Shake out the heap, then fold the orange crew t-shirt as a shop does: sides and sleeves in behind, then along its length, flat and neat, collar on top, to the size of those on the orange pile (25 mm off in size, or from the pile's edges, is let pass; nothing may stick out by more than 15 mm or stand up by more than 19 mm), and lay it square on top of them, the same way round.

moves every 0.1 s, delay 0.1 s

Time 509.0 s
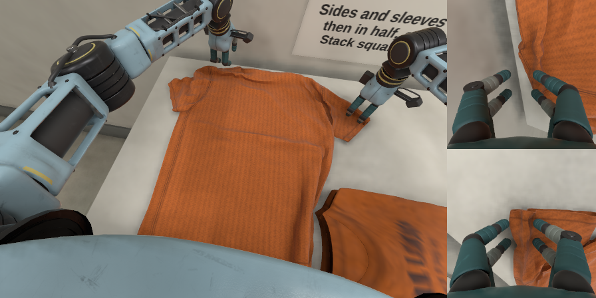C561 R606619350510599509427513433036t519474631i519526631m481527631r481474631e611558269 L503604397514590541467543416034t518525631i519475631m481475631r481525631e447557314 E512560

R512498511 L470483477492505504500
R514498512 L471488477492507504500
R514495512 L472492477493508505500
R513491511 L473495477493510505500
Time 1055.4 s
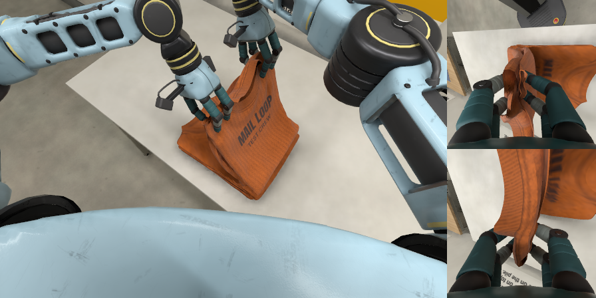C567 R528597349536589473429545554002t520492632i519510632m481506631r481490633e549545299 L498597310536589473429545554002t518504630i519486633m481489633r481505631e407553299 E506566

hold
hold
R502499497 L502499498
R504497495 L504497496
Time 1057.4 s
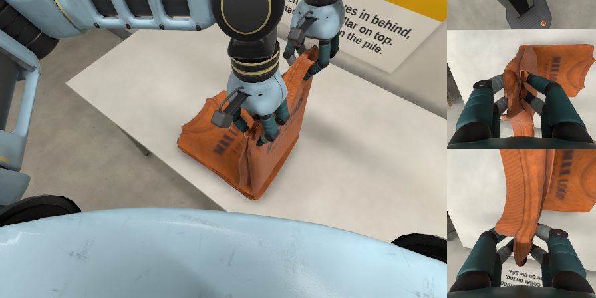C567 R548581333517598488421520559002t520492632i519510632m481506631r481490633e595529289 L519581294516598488422520559002t518504631i519486633m481489633r481505631e434538310 E506566

R520490483504500506500 L520491483505500505500
R520493483503500505500 L520493483504500505500e533483497
R520495483503500505500 L520495483504500505500
R521496483503500505500 L520497482504500505500
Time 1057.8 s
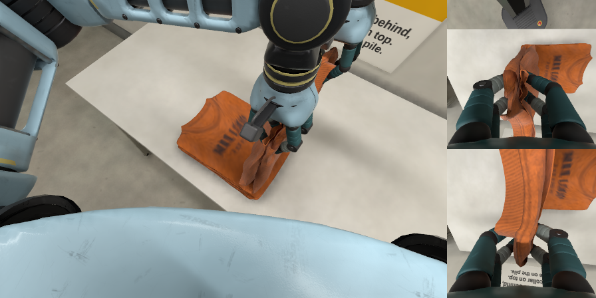C567 R555578328510599493420512559002t520492632i519510632m481506631r481490633e605529282 L526578289510599492421512560002t518504631i519486633m481489633r481505631e445533310 E506566

R522497482503500505500 L521497482504500504500
R522497481503500504500e524503472 L522498481503500504500
R521498481503500504500 L522498481503500503500
R520498482502500504500 L520499482503500503500
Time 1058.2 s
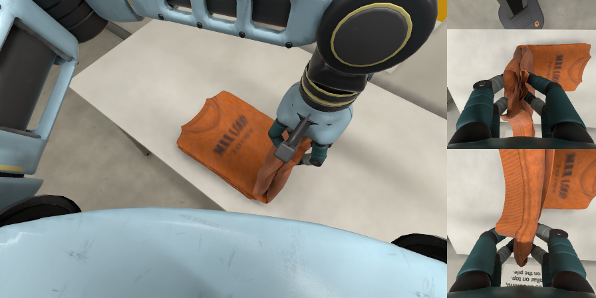C567 R562577322504600497420505560002t520492632i519511632m481506631r481491633e614531273 L533577284504600496420505560002t518504631i519486633m481489633r481505631e457528308 E506566

R519500484502500503500 L518500484503500503500
R517505485501500502500 L516505485
R515512486 L515512486
R512518489 L512518489501500500500
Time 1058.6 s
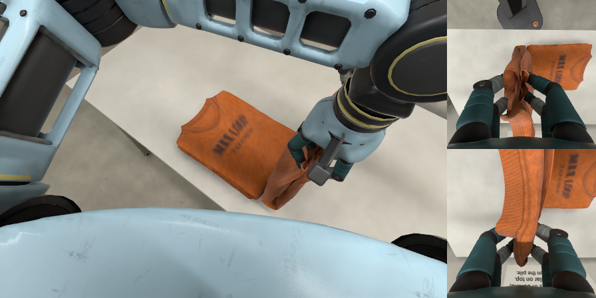C567 R569578318501600500420500560002t520493632i519511632m481506631r481491633e620533264 L539578279500600499420501560002t518504631i519486633m481489633r481505631e466527305 E506566

R508522492500500500500 L508522492
R503524496 L503524496
R499524498 L499525499
R496521500 L496522500
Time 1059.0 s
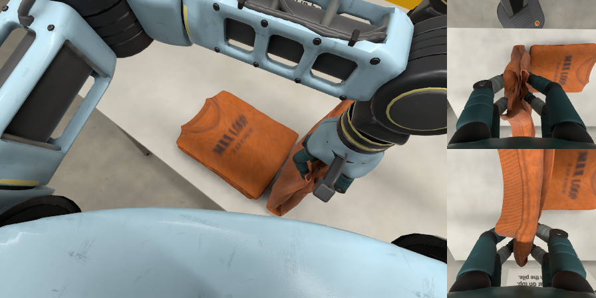C567 R572585315500600500420500560002t520493632i519511632m481506631r481491633e623536260 L542585277500600500420500560002t518504631i519486633m481489633r481505631e471529304 E506566

R495517501 L495517501
R496510501 L496510500
hold
hold
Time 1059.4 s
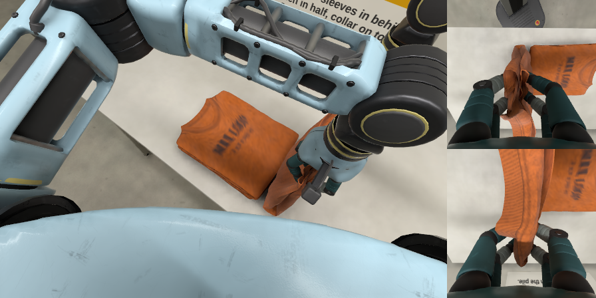C567 R571591316501600500420501560002t520493632i519511632m481506631r481491633e623538260 L542591277500600500420500560002t518504631i519486633m481489633r481505631e470532305 E506566

hold
hold
R499499499
R498499499 L498499500
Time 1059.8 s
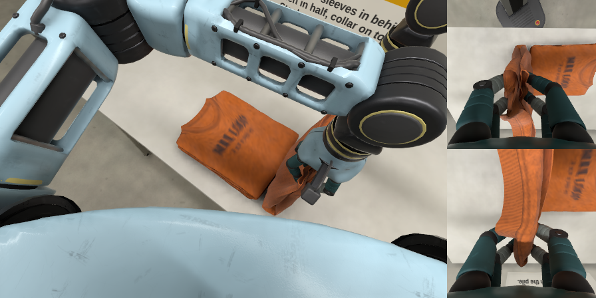C567 R571591316500600500420500560002t520493632i519511632m481506631r481491633e623538261 L542591277500600500420500560002t518504631i519486633m481489633r481505631e470532305 E506566

L497499500
hold
hold
hold
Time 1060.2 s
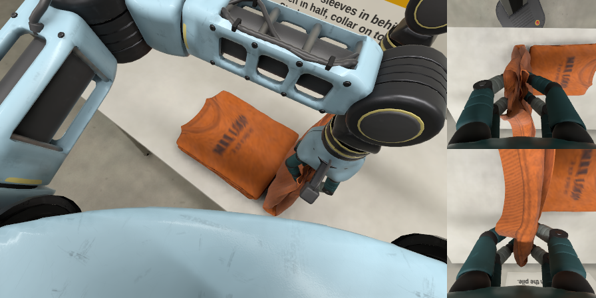C567 R571591316500600500420500560002t520493632i519511632m481506631r481491633e623538261 L541591277500600500420500560002t518504631i519486633m481489633r481505631e470532305 E506566

hold
hold
hold
hold
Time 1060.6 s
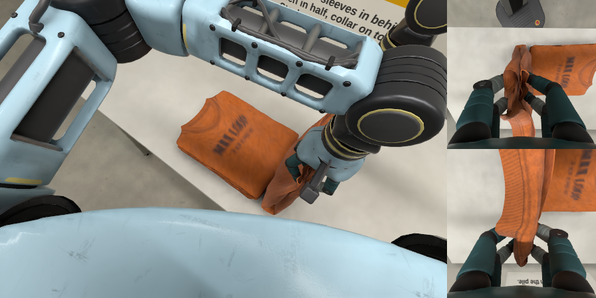C567 R571591316500600500420500560002t520493632i519511632m481506631r481491633e623538261 L541591277500600500420500560002t518504631i519486633m481489633r481505631e470532305 E506566

hold
hold
hold
hold
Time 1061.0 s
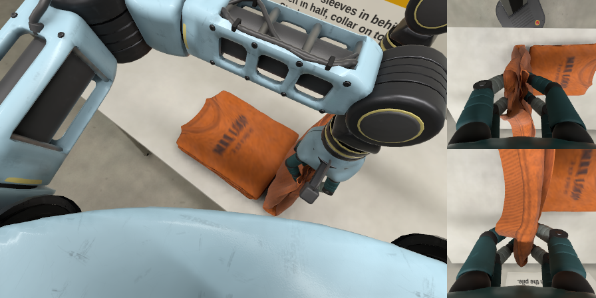C567 R571591316500600500420500560002t520493632i519511632m481506631r481491633e623538261 L541591277500600500420500560002t518504631i519486633m481489633r481505631e470532305 E506566

hold
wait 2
R498498500 L498499499
R496497501 L496498501
R493496503 L493497503e495495501
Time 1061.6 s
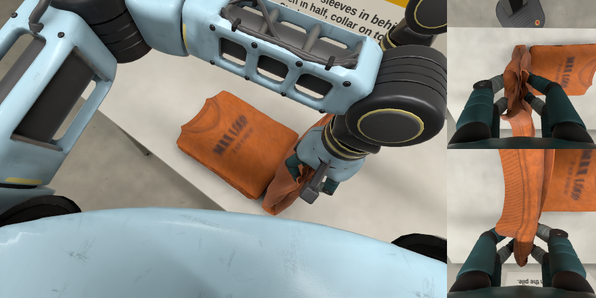C567 R570591316500600500420500560002t520493632i519511632m481506631r481491633e623538261 L541591277500600500420500560002t518504631i519486633m481489633r481505631e470532305 E506566

R489495506 L490496505
R486494509 L486495508
R484495510 L484495510500499501500
R483496511 L483496510
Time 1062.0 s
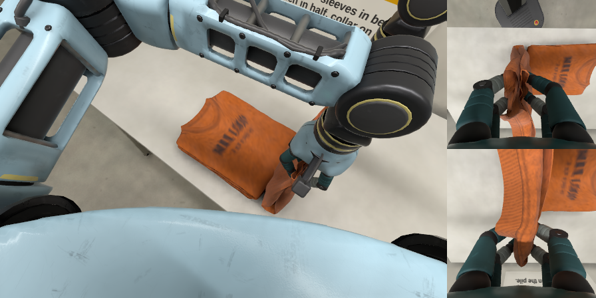C567 R567590319501600500420501560002t520493632i519511632m481506631r481491633e621537264 L538590280500600500420500560002t518504631i519486633m481489633r481505631e467531306 E506566

R483498511499500499500 L483497510499499499500
R483499511499500498500 L483499511498500498500
R482500511498500497500 L483500511498500497500
R482500511498500496500 L482501511497500496500
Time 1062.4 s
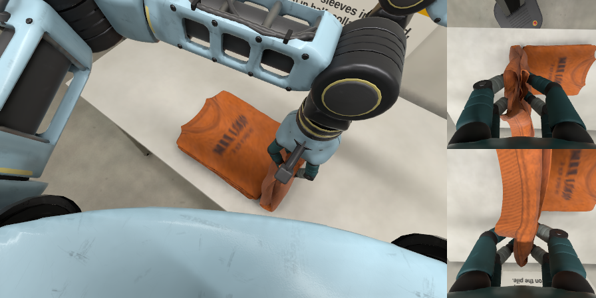C567 R562589322502600498420502560002t520493632i519511632m481506631r481491633e617536270 L533589283502600499420502560002t518504631i519486633m481489633r481505631e460531308 E506566

R482501511497500496500 L482501511497500496500
R482501511497500496500 L482501511497500496500
R482502511497500496500 L483502511497500496500
R483502511497500496500 L483503511497500496500
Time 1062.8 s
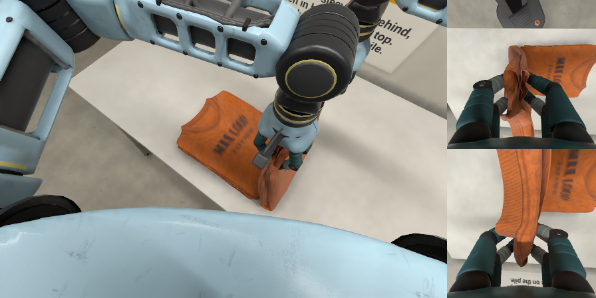C567 R557590326506600495420508560002t520492632i519511632m481506631r481491633e611536277 L528590287507600495420508560002t518504631i519486633m481489633r481505631e452534310 E506566

R483503511497500496500 L483504511497500496500
R483504511497500496500 L482504512497500496500
R483504511497500495500 L483504511497500496500
R483504510498500495500 L483505511497500496500
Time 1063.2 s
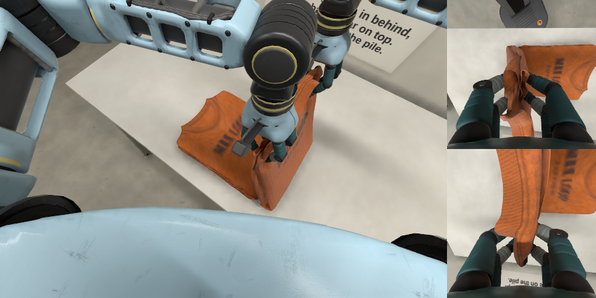C567 R552591330511599490421515559002t520492632i519511632m481506631r481491633e604535284 L523591291511599491421514559002t518504631i519486633m481489633r481505631e443537311 E506566

R483505510498500495500 L483505511497500496500
R483506510497500496500 L483506511496500496500
R484506510497500496500 L484506511496500495500
R484507511497500496500e472500515 L484507510496500495500e474508494
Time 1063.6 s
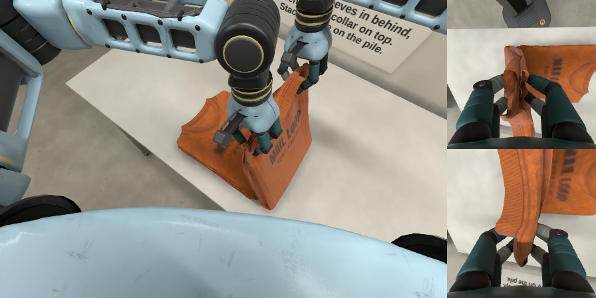C567 R547593334517598487422521559002t520492632i519511632m481506631r481491633e596536290 L517593295516598487422521559002t518504631i519486633m481489633r481505631e434540310 E506566

R484507510497500495500 L484508510497499496500
R484508510497500495500 L484508510497499496500
R485508509497499495500 L485509510497500496500
R485509510497499495500 L485509510497500495500
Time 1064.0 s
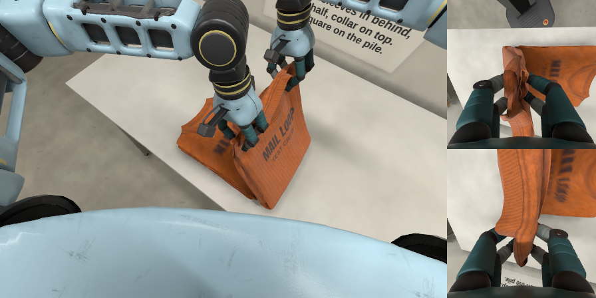C567 R542596338522596483423528558002t520492632i519510632m481506631r481491633e587536294 L512596299522596484423527557002t518504631i519486633m481489633r481505631e425543309 E506566

R486509510498500496500 L485510510497500495500
R486510509498500496500 L486510509497500495500
R486511508497500496500 L486510509497500496500
R486511508497500495500 L486511509497500496500
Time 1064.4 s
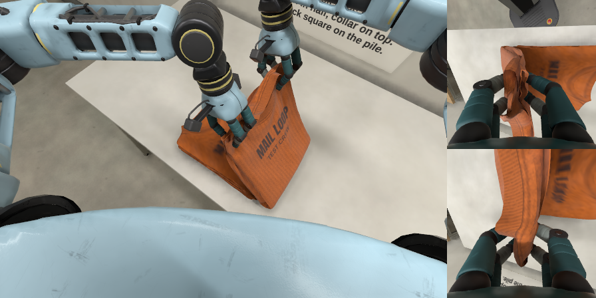C567 R537599341527594479425534557002t520492632i519510632m481506631r481491633e577538298 L508599302527594480425534556002t518504631i519486633m481489633r481505631e418547306 E506566

R486511509497500495500 L486511509497500496500
R487511509497500495500 L487512509496500495500
R487511509497499495500 L487512509496500495500
R488512508497499496500 L488512508496500495500
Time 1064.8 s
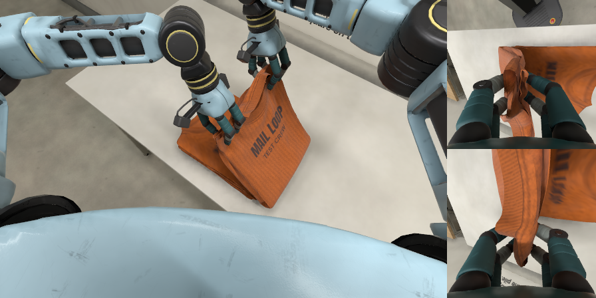C567 R533603345532592475427540555002t520492632i519510632m481506631r481491633e566542300 L504603305532592476427540555002t518504631i519486633m481489633r481505631e412550303 E506566

R490511506498500496500 L490510507
R492508504499500497500 L492508505498500497500
R495504502
hold
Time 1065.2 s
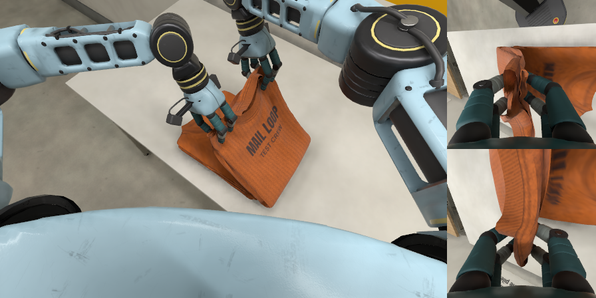C567 R529606347536589472429545554002t520492632i519510632m481506631r481491633e554546299 L500606308536589473428545554002t518504631i519486633m481489633r481505631e408553300 E506566

L500500499
R502500498
hold
hold
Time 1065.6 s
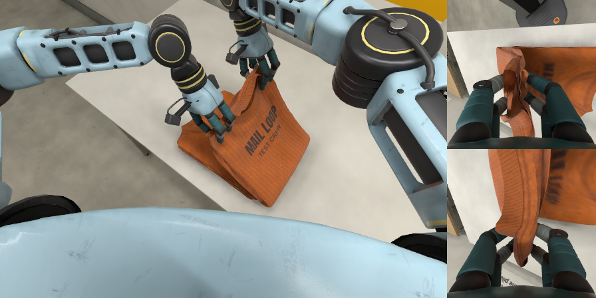C567 R529607347536589473429545554002t520492632i519510632m481506631r481491633e552547299 L500607308536589473429545554002t518504631i519486633m481489633r481505631e407554300 E506566

hold
hold
R502499497 L502499499
R503499496
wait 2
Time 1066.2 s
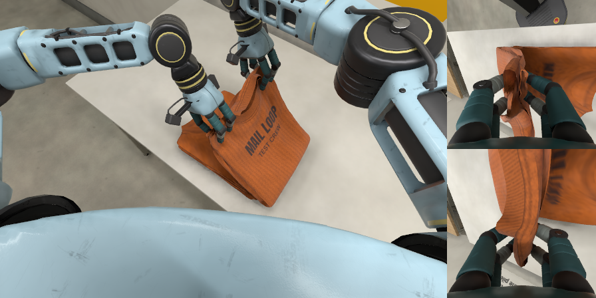C567 R529607347536589473429545554002t520492632i519510632m481506631r481491633e553547299 L500607308536589473429545554002t518504631i519486633m481489633r481505631e408554300 E506566

hold
L501500498
hold
hold
L501499499
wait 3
R502499497 L502499498 B501501500
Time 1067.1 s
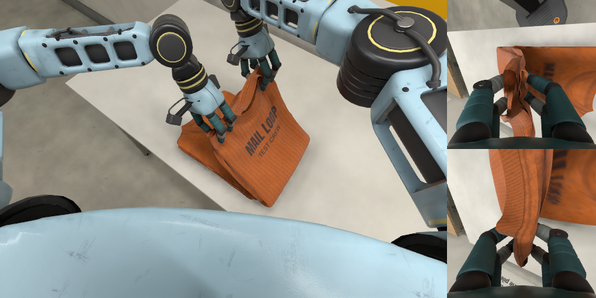C567 R530607347536589473429545554002t520492632i519510632m481506631r481491633e554546299 L500607308536589473429545554002t518504631i519486633m481489633r481505631e408554300 E506566

R503499497 L503499497
R504499496 L504500496 B502502501
R505500495 L504500496 B502504501
R506499494 L505500495 B503505501
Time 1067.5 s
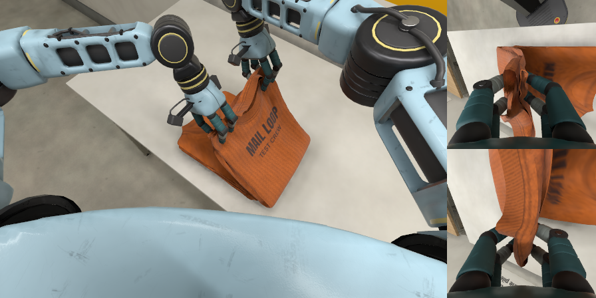C567 R530607347536589473429545554002t520492632i519510632m481506631r481491633e555546299 L501607308536589473429545554002t518504631i519486633m481489633r481505631e408554300 E506566

R507499494 L505499495 B503505501
R508499493 L507499493 B504505501
R510499492499501500500 L509499493 B504506501
R511499491 L511499492 B505507502
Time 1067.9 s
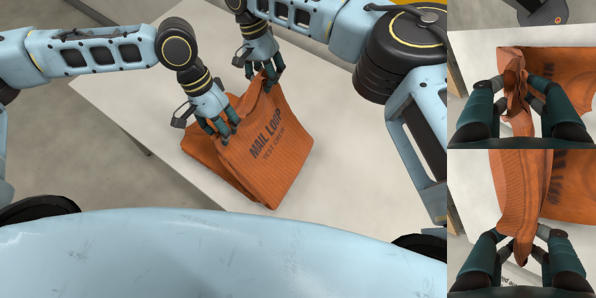C567 R533607345536589473429545554002t520492632i519510632m481506631r481491633e559546300 L503607306536589473429545554002t518504631i519486633m481489633r481505631e410554301 E506566

R511499490 L511500491 B505508502
R511499490 L511500490500501500500 B506509502
R513499489e518495499 L511500490e507501504 B506509502
R514499489e519494498 L512499489e512498506 B507509502
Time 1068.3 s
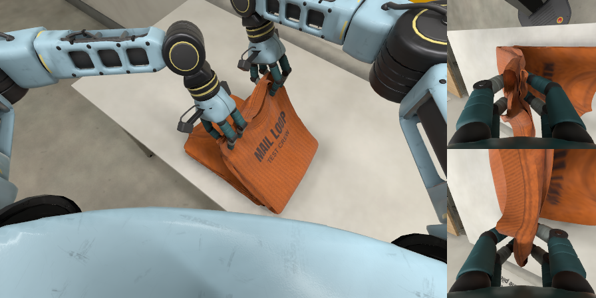C567 R536607342536589472429545554002t520492632i519510632m481506631r481491633e565545299 L507607303536589473429545554002t518504631i519486633m481489633r481505631e412554302 E506566

R515500488500501500500 L514499489e512498506 B507510502
R516500487 L515499488e512499506 B507511502
R516499486 L515499488500501499500e514499506 B507512503
R516499486 L515499487e515500506 B508512503
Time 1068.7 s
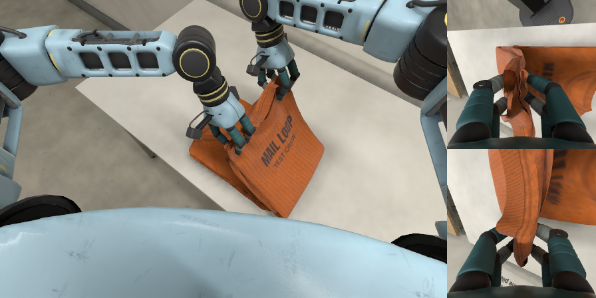C567 R541607339536589473429545555002t520492632i519510632m481506631r481491633e572543298 L511607300535590473429545554002t518504631i519486633m481489633r481505631e416554304 E506566

R517499485499501500500 L515499487e516500506 B509512503
R518499486 L516500486e516503505 B509513503
R519499485 L518500486 B509513503
R519499484500501499500 L518499485500501500500 B509514503
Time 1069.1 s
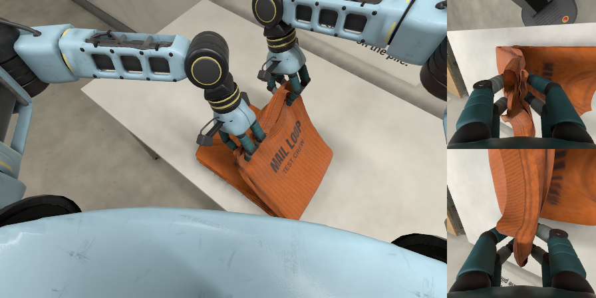C567 R547607334535589472430545555002t520492632i519510632m481506631r481491633e581542297 L516607296535589472430545555002t518504631i519486633m481489633r481505631e421554306 E506566

R519499483500501499500 L518499484 B509514503
R520499483 L518499484 B510514503
R520499483499501500500 L518500484 B510514503
R520499484499501500500 L519500484499501499500 B510515503
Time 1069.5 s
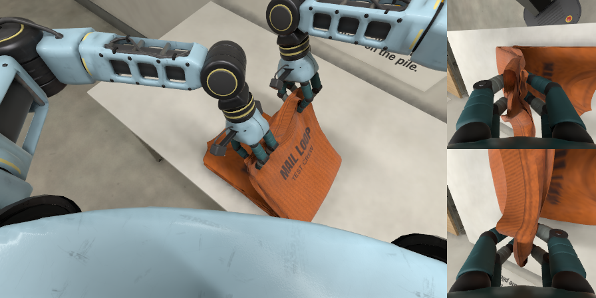C567 R553607329536589472430545556002t520492632i519510632m481506631r481491633e589541294 L523607291535590472430545556002t518504631i519486633m481489633r481505631e427555308 E506566

R520499483 L519500484 B510515503
R519499482500501500500 L518499483500501499500 B510515503
R520499482 L518499483 B510515503
R520500482499502500500 L518499483 B510515504
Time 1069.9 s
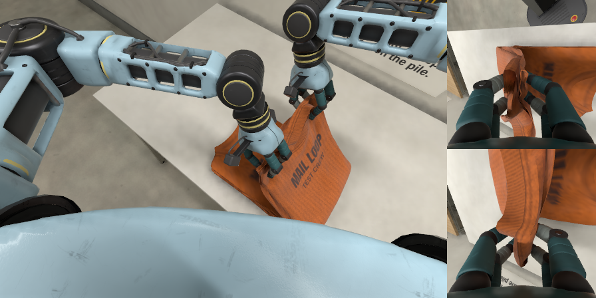C567 R560607324535589472431545557002t520492632i519510632m481506631r481491633e597541290 L529608286535589471431545556002t518504631i519486633m481489633r481505631e434556309 E506566

R520499483 L518499483500501500500e521497503 B510514504
R520499483e517498487 L518499484 B510514503
R520499483 L519499484 B510515503
R519499482500501499500 L519499484 B510515503
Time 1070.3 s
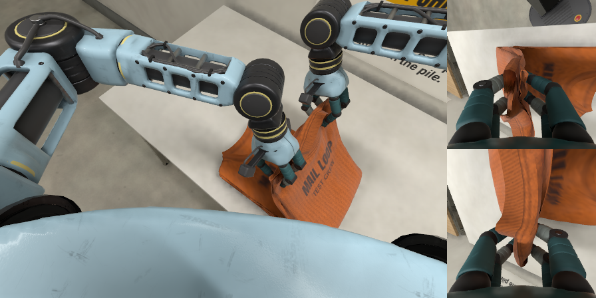C567 R567606318534589471432545557002t520492632i519510632m481506631r481491633e603540285 L535607281534589471431545557002t518504631i519486633m481489633r481505631e441554310 E506566

R518499483 L517499483500501499500 B510514503
R518499483 L516499484 B510514503
R518499483499501500500 L516499484 B509514503
R517499483 L516500484500501500500 B509514503
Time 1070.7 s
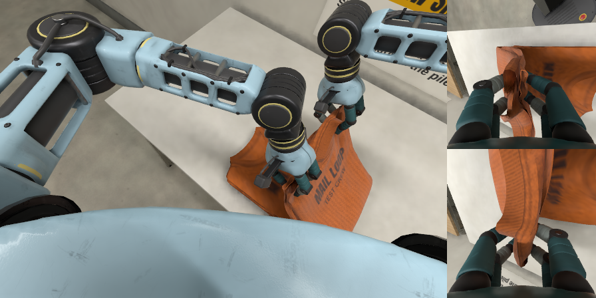C567 R573606313535589471432545558002t520492632i519510632m481506631r481491633e610539280 L541606276534589471432545558002t518504631i519486633m481489633r481505631e448554310 E506566

R516499484 L516500484 B509513503
R516499484500501500500 L515499485 B509513503
R516499485 L515499486 B508512503
R515499485 L514499487500501499500 B508512503
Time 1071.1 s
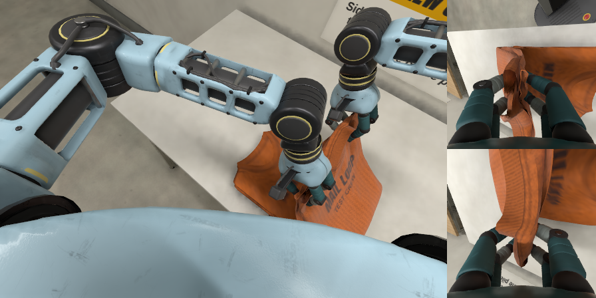C567 R579606308534589470432545559002t520492632i519510632m481506631r481491633e615539274 L547606272533589470432545558002t518504631i519486633m481489633r481505631e455555310 E506566

R514499486500501499500 L513499486 B508511503
R513499487 L512499487 B507511502
R513499488 L511499488 B507510502
R512499487 L511500488 B507510502
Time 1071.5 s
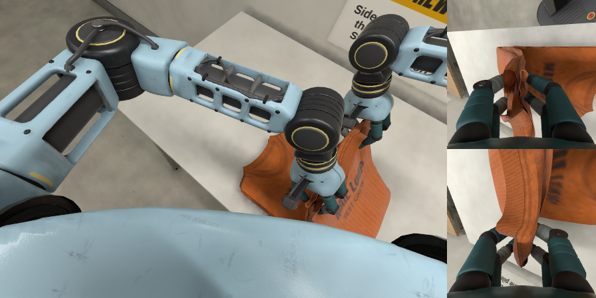C567 R584606304534589470433545559002t520492632i519510632m481506631r481491633e619540268 L552606267533589470433545559002t518504631i519486633m481489633r481505631e461555308 E506566

R511499488499501500500e507498488 L510500489 B506509502
R510500489 L509500490 B505508502
R509499490 L508499490 B505508502
R508499490 L508499491500501500500 B505507501
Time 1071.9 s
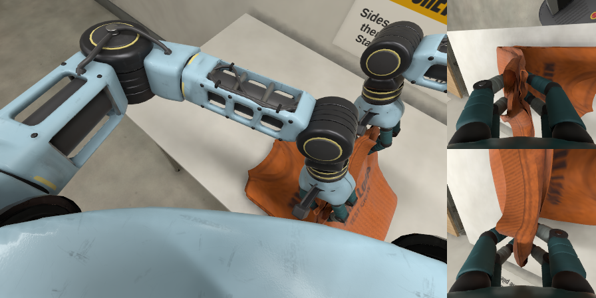C567 R588607300533589470434545560002t520492632i519510632m481506631r481491633e622540264 L555607264533589470433545559002t518504631i519486633m481489633r481505631e465555307 E506566

R507499492 L507499492 B504506501
R506499493 L506499493 B504505501
R506499493 L505499493 B503505501
R504499494 L504499494 B503504501
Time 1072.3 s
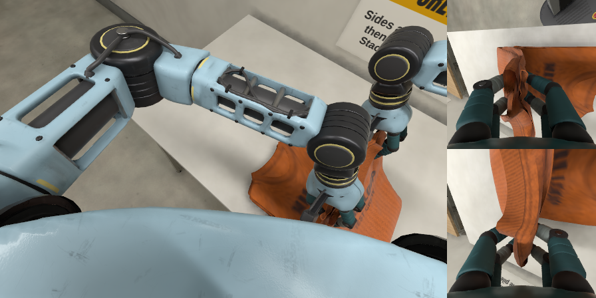C567 R591607298533589469434545560002t520492632i519510632m481506631r481491633e623541260 L558607262533589469434545560002t518504631i519486633m481489633r481505631e469555306 E506566

R503499495 L502499495500500499500 B502503501
R502499496 L502500496 B502502501
hold
R500499498 B500501500
